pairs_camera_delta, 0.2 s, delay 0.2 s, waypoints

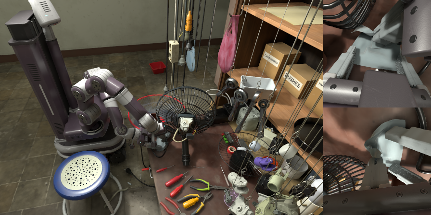R 9 164 1147, 36 46 81, -91 34 22, 2. L -17 192 1172, 91 30 27, 2 64 -77, 85. Camera 915, 0 -77 -64

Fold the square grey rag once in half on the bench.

R: position x=-6 y=+0 z=+0 rotation rx=+0.0 ry=-2.3 rz=+2.7 grip=+3 | L: position x=+0 y=+1 z=+1 rotation rx=+0.5 ry=+0.6 rz=-0.7 grip=+1
